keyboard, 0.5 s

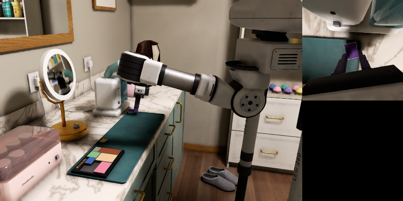R -69 414 1164, -18 98 0, -3 0 100, 35. Camera 444, 0 30 95, 100 -1 0

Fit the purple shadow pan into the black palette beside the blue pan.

> d10 r29 s74 e2 x3
